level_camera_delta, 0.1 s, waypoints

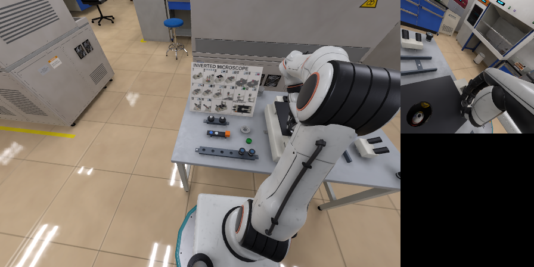R 442 546 424, 2 100 -4, 43 -4 -90, 13, tips 18 46 176, 35 80 177, 10 80 178, -14 61 79, -31 59 72. Base. Camera 1435, 0 80 60, 100 0 0

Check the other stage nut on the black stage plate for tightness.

R502500501500506500487t514532488i496485494m498483492r500500500l501499501 B500499500
